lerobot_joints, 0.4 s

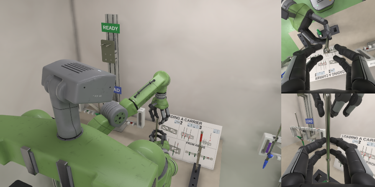R joints 3 -26 39 100 72 -47 50, 593 -88 319, 86 51 0, 51 -86 1, 5, tips 19 -10 146, 18 11 146, -18 10 146, -18 -11 146. L joints -28 72 34 8 63 -152 -20, 614 -91 408, 0 0 -100, 38 93 0, 30, tips 18 23 146, 18 -23 147, -18 -22 147, -18 23 147. Torso joints 811. Base. Camera -293 -333 1056, 83 33 -46, 38 -93 2
{"right_j1.pos": 3.4, "right_j2.pos": -25.6, "right_j3.pos": 38.9, "right_j4.pos": 100.3, "right_j5.pos": 71.9, "right_j6.pos": -47.2, "right_j7.pos": 49.6, "right_grip.pos": 4, "right_thumb_x.pos": 18.6, "right_thumb_y.pos": -10.2, "right_thumb_z.pos": 146.4, "right_index_x.pos": 18.4, "right_index_y.pos": 10.6, "right_index_z.pos": 146.3, "right_middle_x.pos": -18.4, "right_middle_y.pos": 10.3, "right_middle_z.pos": 146.0, "right_ring_x.pos": -18.4, "right_ring_y.pos": -11.0, "right_ring_z.pos": 146.2, "left_j1.pos": -28.4, "left_j2.pos": 72.2, "left_j3.pos": 34.2, "left_j4.pos": 8.0, "left_j5.pos": 63.5, "left_j6.pos": -152.0, "left_j7.pos": -20.2, "left_grip.pos": 24, "left_thumb_x.pos": 18.1, "left_thumb_y.pos": 23.1, "left_thumb_z.pos": 146.3, "left_index_x.pos": 18.4, "left_index_y.pos": -23.0, "left_index_z.pos": 146.7, "left_middle_x.pos": -18.4, "left_middle_y.pos": -22.1, "left_middle_z.pos": 146.7, "left_ring_x.pos": -18.4, "left_ring_y.pos": 22.7, "left_ring_z.pos": 146.6, "t1.pos": 810.9, "forward.pos": 0.0, "left.pos": 0.0, "turn_left.pos": 0.0}

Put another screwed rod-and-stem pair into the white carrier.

{"right_j1.pos": 3.4, "right_j2.pos": -25.6, "right_j3.pos": 39.0, "right_j4.pos": 100.3, "right_j5.pos": 71.9, "right_j6.pos": -47.3, "right_j7.pos": 49.7, "right_grip.pos": 0, "right_thumb_x.pos": 18.5, "right_thumb_y.pos": 1.1, "right_thumb_z.pos": 141.6, "right_index_x.pos": 18.4, "right_index_y.pos": -6.3, "right_index_z.pos": 138.4, "right_middle_x.pos": -18.4, "right_middle_y.pos": -5.6, "right_middle_z.pos": 139.0, "right_ring_x.pos": -18.4, "right_ring_y.pos": 5.4, "right_ring_z.pos": 138.8, "left_j1.pos": -29.2, "left_j2.pos": 71.5, "left_j3.pos": 32.1, "left_j4.pos": 12.7, "left_j5.pos": 68.3, "left_j6.pos": -157.7, "left_j7.pos": -41.3, "left_grip.pos": 27, "left_thumb_x.pos": 18.1, "left_thumb_y.pos": 25.0, "left_thumb_z.pos": 146.5, "left_index_x.pos": 18.4, "left_index_y.pos": -25.3, "left_index_z.pos": 146.7, "left_middle_x.pos": -18.4, "left_middle_y.pos": -25.0, "left_middle_z.pos": 146.7, "left_ring_x.pos": -18.4, "left_ring_y.pos": 25.4, "left_ring_z.pos": 146.7, "t1.pos": 810.8, "forward.pos": 0.1, "left.pos": 0.1, "turn_left.pos": 0.0}
